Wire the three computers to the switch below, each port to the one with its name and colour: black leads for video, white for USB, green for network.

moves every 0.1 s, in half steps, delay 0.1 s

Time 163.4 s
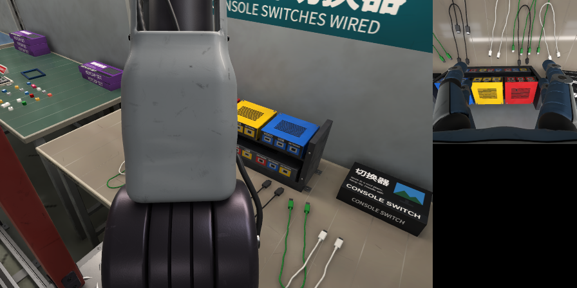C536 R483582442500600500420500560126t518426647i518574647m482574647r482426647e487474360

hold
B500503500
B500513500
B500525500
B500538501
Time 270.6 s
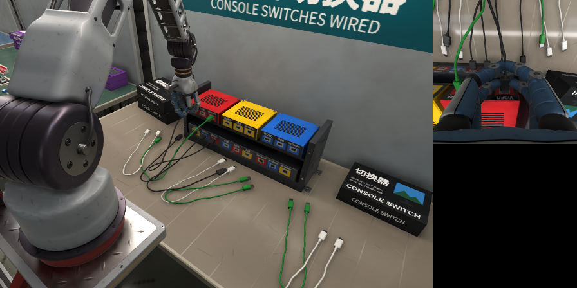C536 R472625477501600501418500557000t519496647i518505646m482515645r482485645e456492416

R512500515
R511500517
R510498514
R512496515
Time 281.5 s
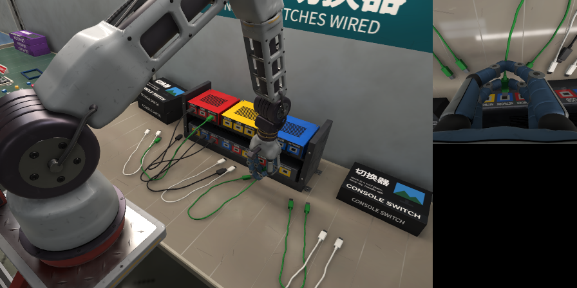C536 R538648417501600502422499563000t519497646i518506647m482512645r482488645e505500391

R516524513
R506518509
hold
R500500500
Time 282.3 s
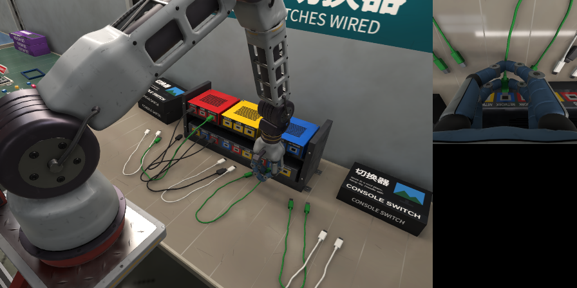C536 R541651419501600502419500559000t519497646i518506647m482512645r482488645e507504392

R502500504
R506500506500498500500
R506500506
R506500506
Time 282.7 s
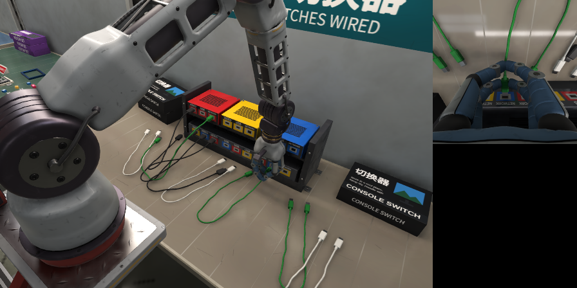C536 R542651420501600502419500558000t519497646i518506647m482512645r482488645e507505392

R504500508
R503500507
R504500505
R504500505
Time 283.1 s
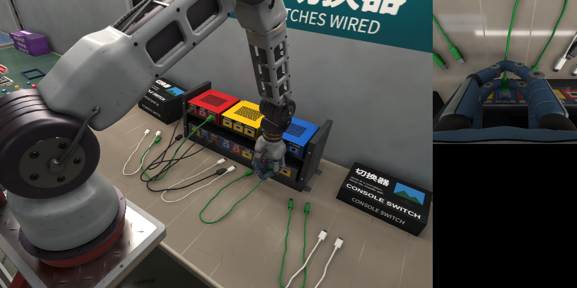C536 R543651421501600502419500558000t519497646i518506647m482512645r482488645e507505393

hold
hold
R502498501
R502498501500500500500
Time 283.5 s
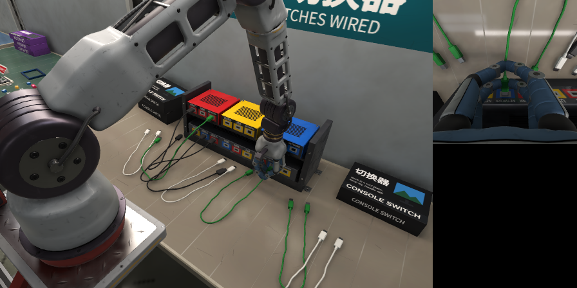C536 R543651422501600502419500558000t518497646i518506647m482511645r482488646e507506393

hold
hold
R502498504
R504496505
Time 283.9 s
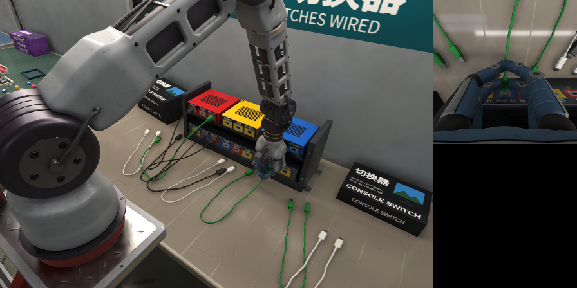C536 R543651422501600502419500558000t518497646i518506647m482512645r482488646e507506393

R507494507
R508496510
R506498509
R508498510
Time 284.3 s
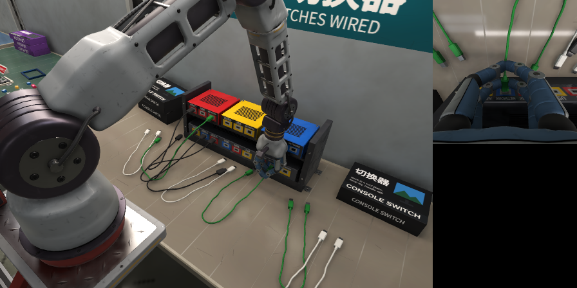C536 R544651423500600501419500558000t518497646i518506647m482511645r482488646e507506393

R508496513
R510496514
R510496514
R510496514
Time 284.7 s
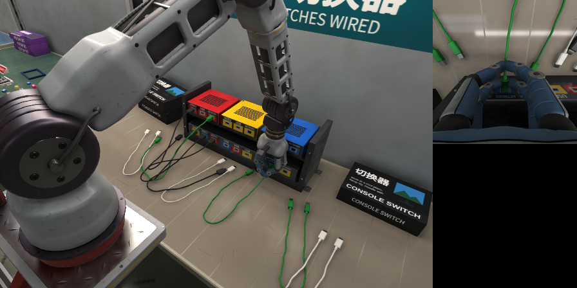C536 R545651424500600501419499558000t519497646i518506647m482512645r482488646e507506393

R511496512
hold
hold
R506496506t500537469i500450452m500452459r500549459
R502496501t500522484i500466474m500466478r500535478
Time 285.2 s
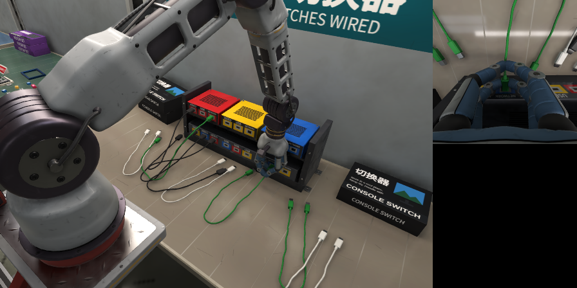C536 R545651424500600501419499558000t519497646i518506647m482512645r482488646e508507394

R500496500t500497497i500496495m500492496r500508496
Rt500483500i500514500m500508501r500493501
Rt500483501m500509501r500492501
Rt500488502i500514502m500509501r500492501
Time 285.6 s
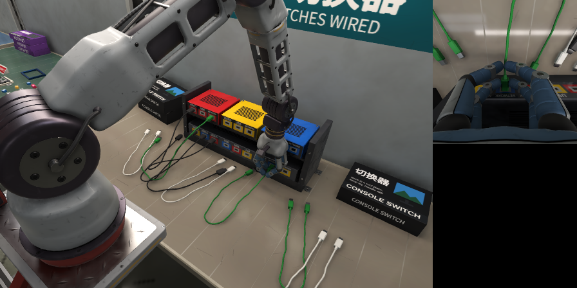C536 R545650424501600501419500558000t519491645i518507645m482514646r482486646e507506393

Rt500497500i500506500m500504500r500496500
Ri500502500m500501500r500499500
Rm500499500r500501500
hold
R499498497
R494488491t500500501
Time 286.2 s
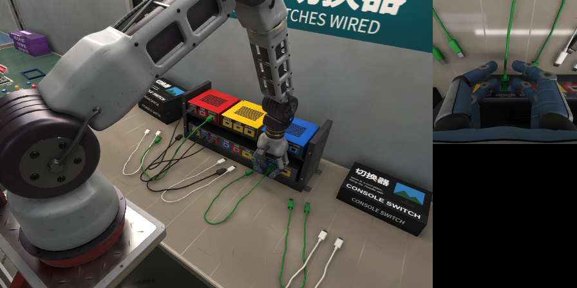C536 R545650424501600502419500558024t519480646i518520646m482521647r482480647e507506393

R489474481
R484460463500498500500
R487460446500494500500
R515490438499486502500
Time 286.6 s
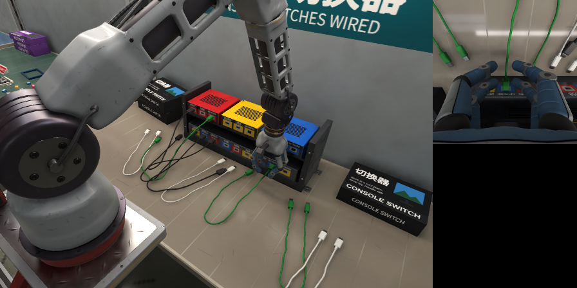C536 R543645419501600502418500558024t519480647i518520646m482520647r482480647e505500390

R544526433497478501500
R557544432497476501500
R555544431497476501500
R553542437498476499500
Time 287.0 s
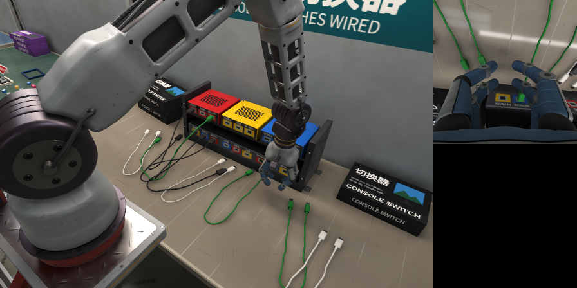C536 R548646407500600501412500548024t519480647i518520646m482520647r482480647e512501382

R546540444498478499500
R530536465500488500500
R512532486500496500500
R502520497
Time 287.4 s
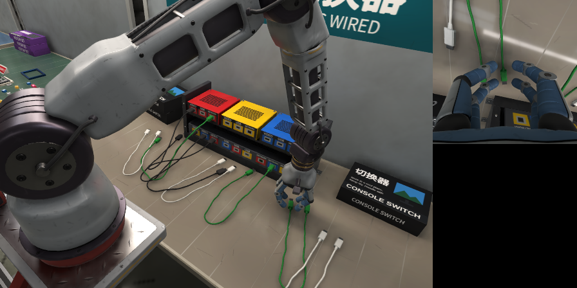C536 R559655394500600500405500533024t519480647i518520646m482520647r482480647e521509375

R500508500
hold
hold
hold
R502512501500498500500
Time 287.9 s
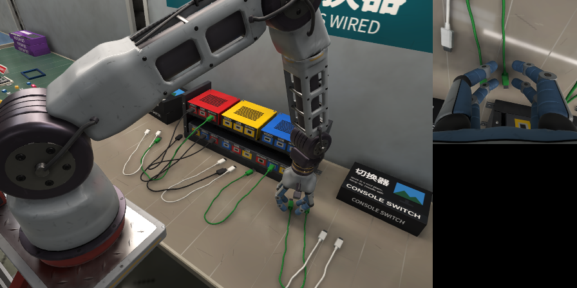C536 R559659393500600500405500532024t519480647i518520646m482520647r482480647e522511376

R502524501500494500500
R502528501500494500500
R500524500500496500500
R502516501
